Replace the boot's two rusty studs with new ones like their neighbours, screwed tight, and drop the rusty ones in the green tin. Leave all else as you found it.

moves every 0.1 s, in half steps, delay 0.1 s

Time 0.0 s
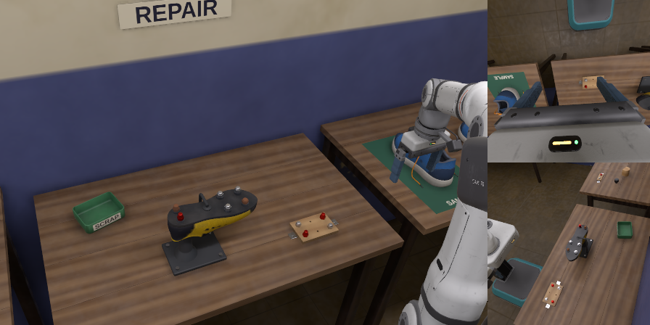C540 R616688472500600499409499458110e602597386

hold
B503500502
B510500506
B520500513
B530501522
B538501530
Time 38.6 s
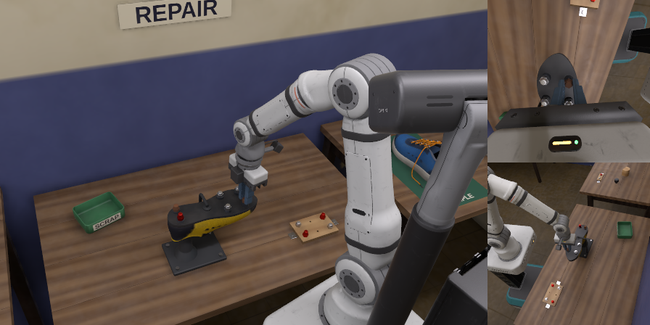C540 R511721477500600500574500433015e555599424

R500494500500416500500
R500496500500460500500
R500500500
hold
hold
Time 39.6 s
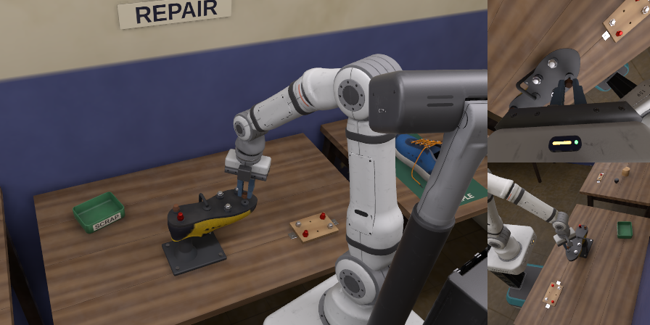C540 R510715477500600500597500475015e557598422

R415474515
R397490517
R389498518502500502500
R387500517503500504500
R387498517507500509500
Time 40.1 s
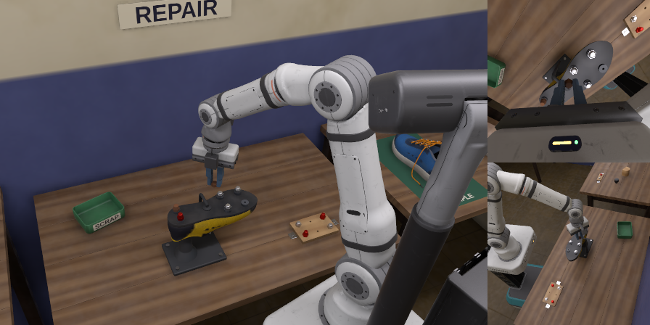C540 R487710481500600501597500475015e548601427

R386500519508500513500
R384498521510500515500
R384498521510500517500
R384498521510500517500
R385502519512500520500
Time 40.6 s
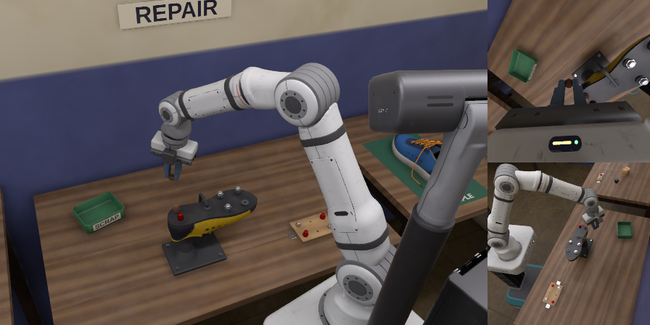C540 R455710486487599509596514475015e530611433

R384504521512500520500
R385508519510500519500
R386516521508500517500
R388526520508500517500
R392536520506500515500
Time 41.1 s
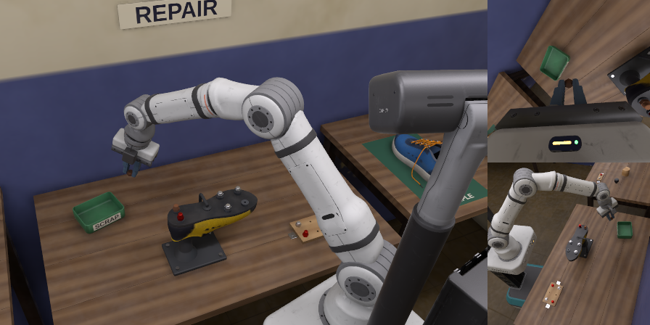C540 R425714491473595516593530477015e515623437

R399546519504500513500
R409562516503498508500
R420574514
R434586511
R448594509500500502500
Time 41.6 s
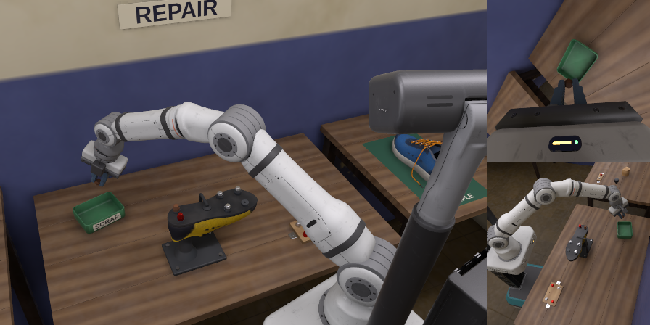C540 R403730494468593518591536479015e499644443

R467594508
R481584506
R492566503
R496552499
R498528500
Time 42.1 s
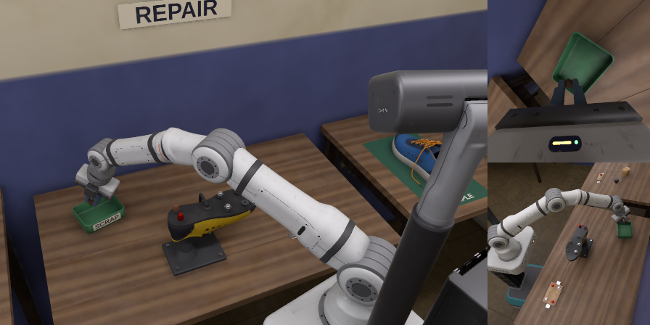C540 R398750495467593517591536478015e493658445

R500510500
hold
hold
R500516500
R500534500
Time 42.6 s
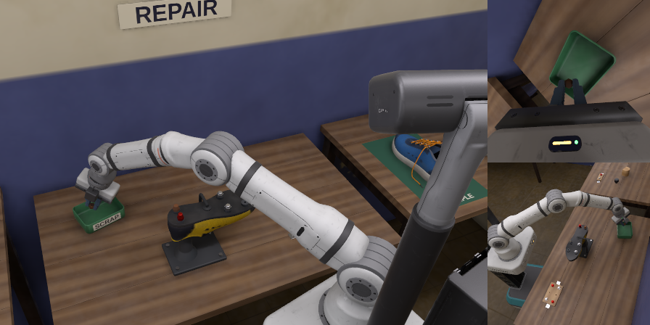C540 R397752495467593518591536478015e492660445

R500542500
R500534500500500500510
R500518500500500500509
R500506500
hold
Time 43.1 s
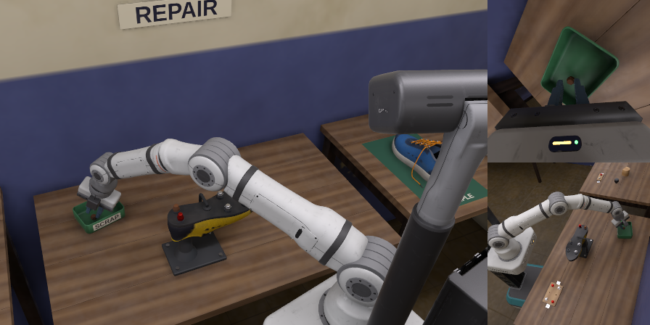C540 R397759495467593518591536478024e491664446

hold
hold
hold
R500480500
R500456500
R500426500
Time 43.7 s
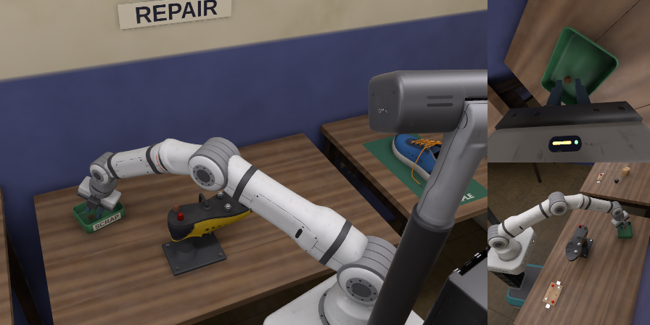C540 R397757495467593517591536478024e492661446

R502410498
R502394500500502502500
R504388499498504502500
R518388500498506500500
R538394501498506500500
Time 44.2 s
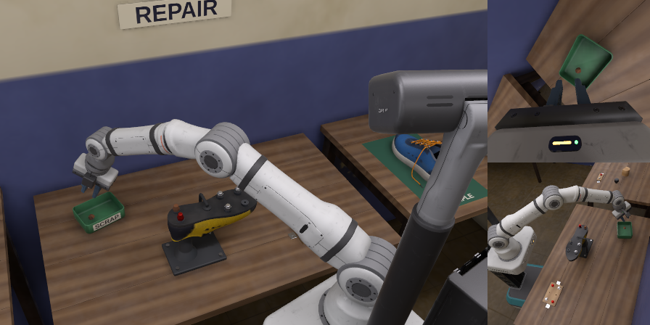C540 R398732495466593517590537477024e497648443

R566412501500506500500
R589430502498506498500
R605452500499506496500
R611466501497506494500
R617478499495508491500
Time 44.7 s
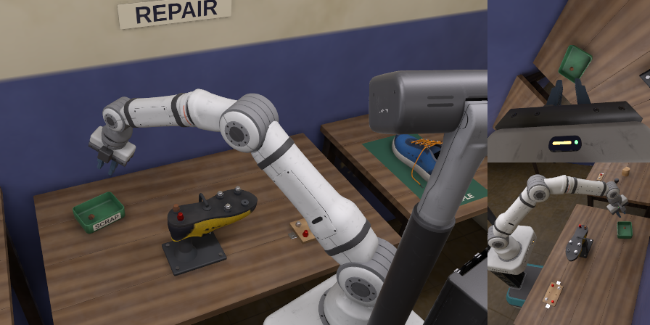C540 R418714496469593519589536471024e513625439

R619484500495508489500
R619490500493508489500
R619494500493510489500
R619498500492510487500
R621502500492510487500
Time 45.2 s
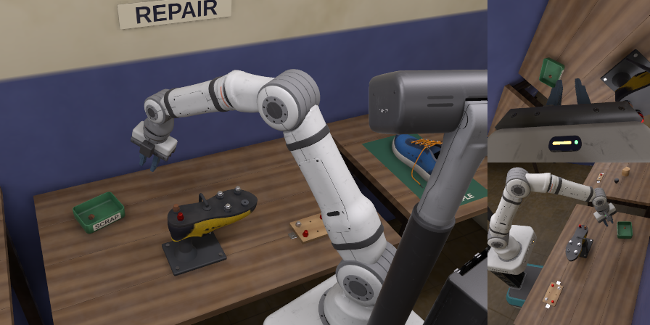C540 R445710496477596516589528464024e527614437

R621502500492508487500
R621502500492508487500
R619502498492508487500
R619502500492510487500
R621500500489508489500
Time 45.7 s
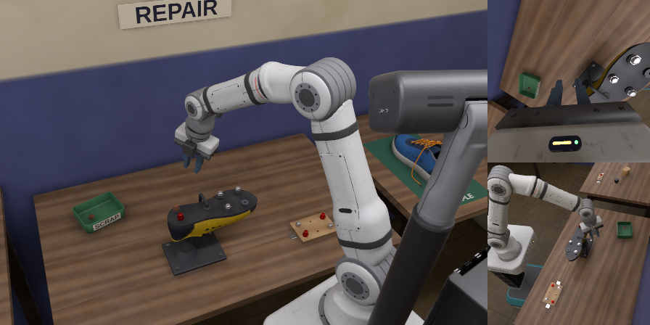C540 R479710495489599510588514455024e544604433

R621500500489508489500
R619500498491508491500
R617502497493508491500
R617502499493508493500
R619504502495506493500
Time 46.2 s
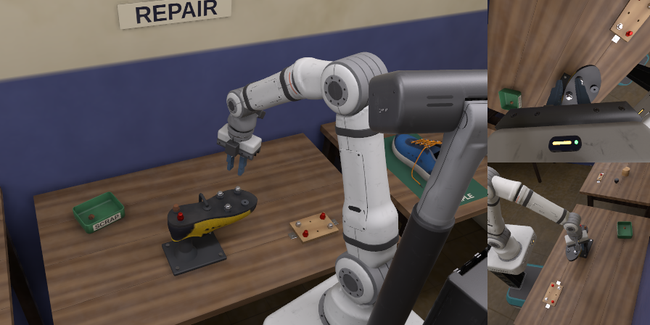C540 R509711495497600503585504448024e557600429

R617514501497506496500
R615524499497506496500
R607540500498506498500
R598556503
R584576503500502498500
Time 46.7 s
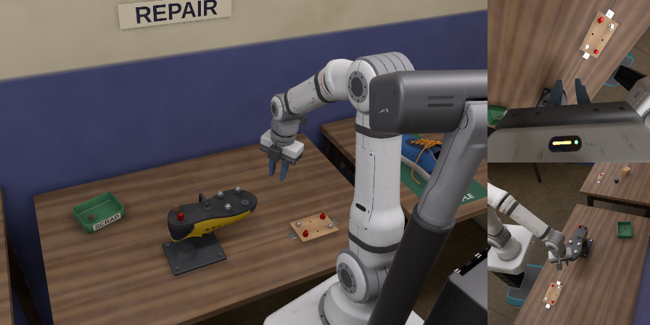C540 R538717495499600500582501443024e565599429

R572588502
R552598501
R536600501
R520594501
R510582499
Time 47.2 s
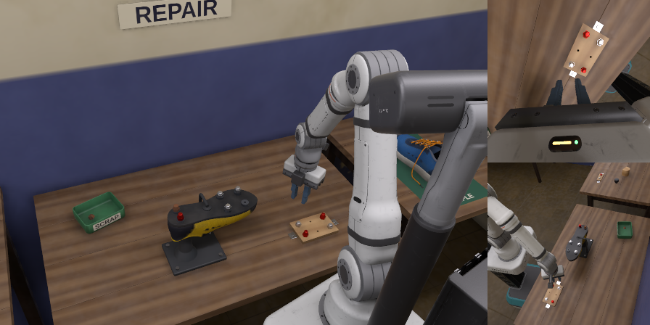C540 R553740495500600499582500443024e565606446

R504564501
R502546500
R500524500
hold
R500500500
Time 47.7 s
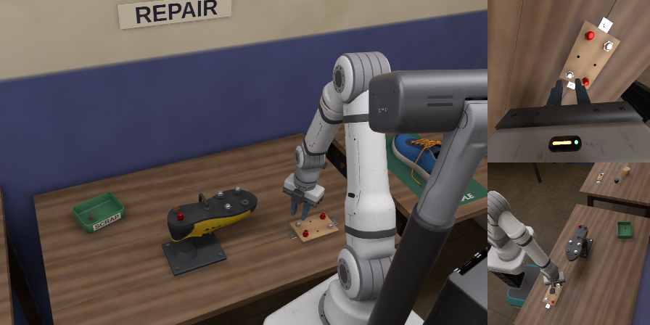C540 R554753495500600500582500443024e563611455

hold
R502502500
R504512503
R506524503
R506534503
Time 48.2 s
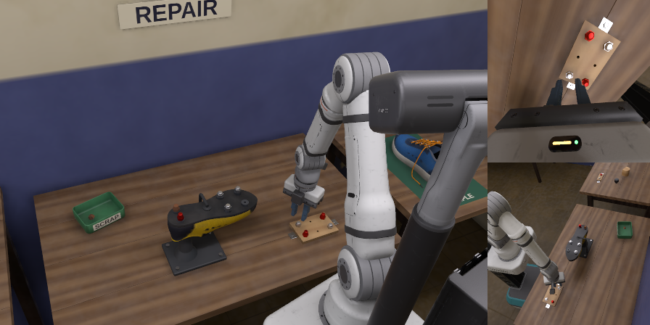C540 R554755496500600500582500443024e563612457

R504536501500502500500
R502532500
R500524500
R500512500
hold
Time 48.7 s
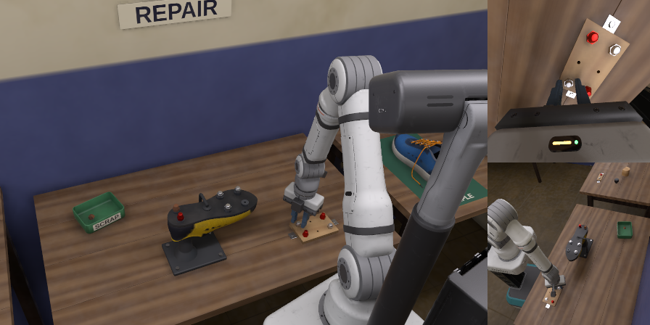C540 R555762496500600500581500442024e562616463

hold
R500498500500500500476
hold
hold
R500500500
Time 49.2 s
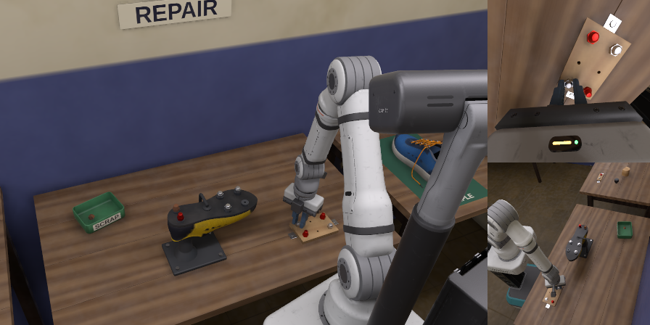C540 R555762496500600500581500442016e562617463

R500498500
R500486500
R500468500
R500442498
R500420500
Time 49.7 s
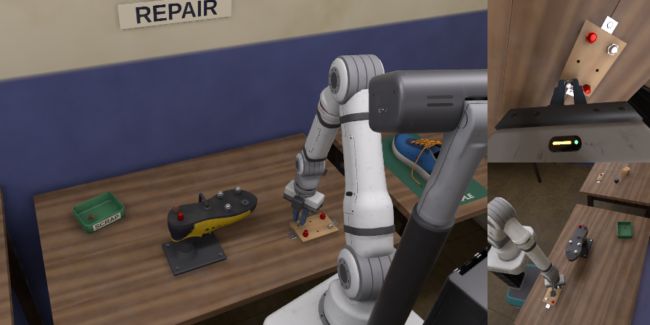C540 R555756496500600500581500442015e563613458

R500400500
R500388500500498500500
R498382498500486500500
R493382495500474500500
R475388489500462500500
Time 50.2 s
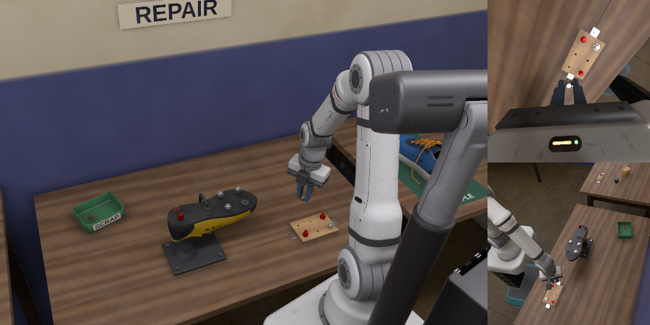C540 R555731496500600500585500447015e567602439

R456396482500454500500
R433416471498448500500
R414440462498446500500
R399468456500444500500
R393486456500442502500
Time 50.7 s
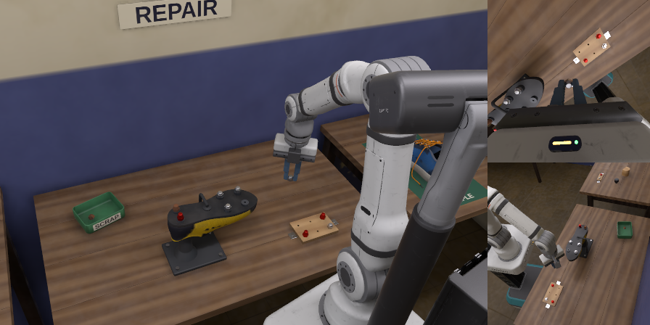C540 R537709488500600500600500492015e567596418

R395496456500442502500
R401500459498446502500
R412506462500452500500
R429512470500458500500
R458520482500468502500
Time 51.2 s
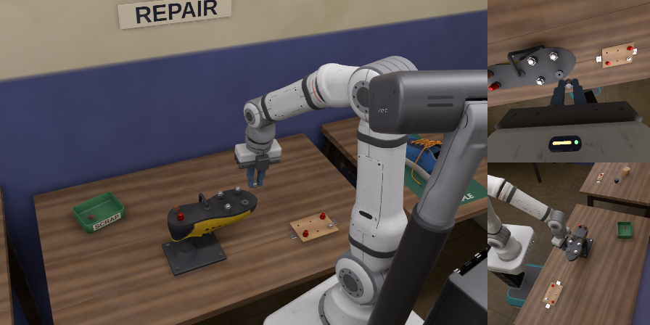C540 R513709478501600501593499537015e561597418

R481524493500480502500
R496518497
R500508500500498500500
hold
hold
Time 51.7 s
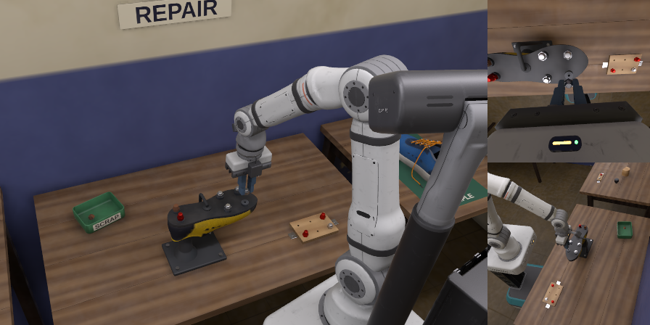C540 R511713477500600500589500546015e559597420

R500514500
R500528500
R500538500
R500536500
R500528500
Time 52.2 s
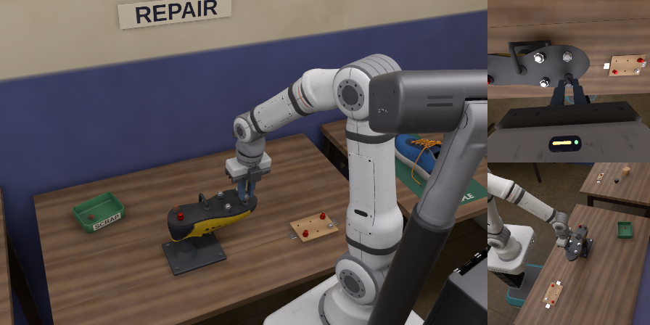C540 R511719477500600500589500546015e556598423

R500518500500506500500
R502510500500546500500
R502508500500590502500
R502508500498614502500
R502508500498618500500
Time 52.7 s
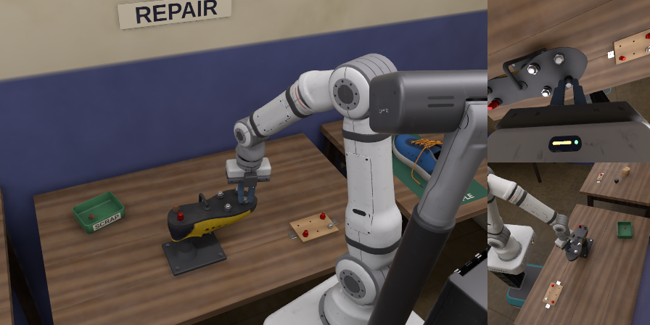C540 R511721477499600500600501507015e556599424

R502508500498618500500
R502508500498620500500
R502508500498620500500
R502508500498620500500
R502508500500620500500
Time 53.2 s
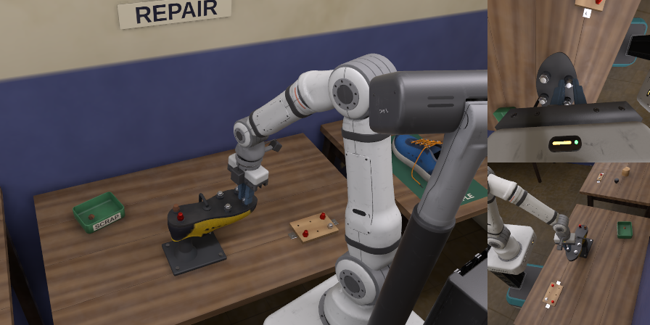C540 R511721477500600500548500412015e555599425

R502508500500620502500
R502508500498618502500
R502508500498618502500
R502508500498620500500
R502508498498620500500
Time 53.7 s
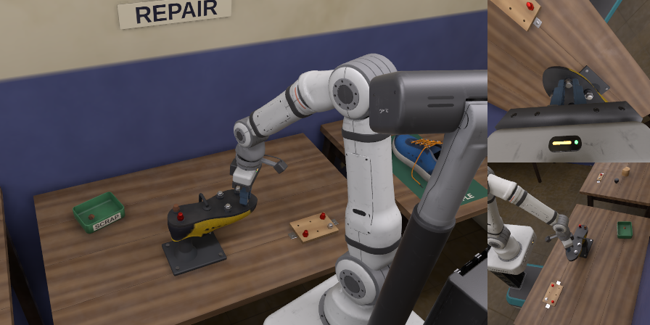C540 R511721477500600500449500414015e555599424

R502508498498620502500
R502508498498620502500
R502508498498620502500
R502508498498620500500
R502508498498620500500
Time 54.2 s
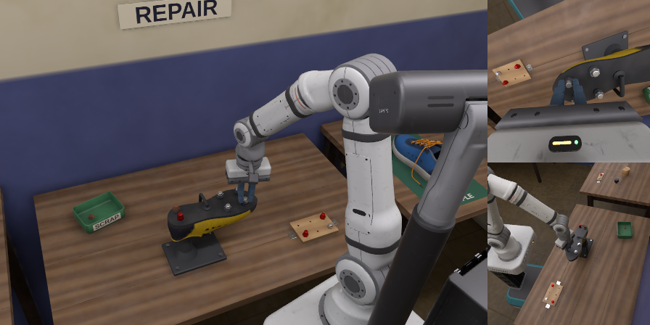C540 R511721477500600500400500501015e555599424

R500506498498620502500
R500506498498620502500
R500504498498618502500
R500502498500618502500
R500500500500620502500
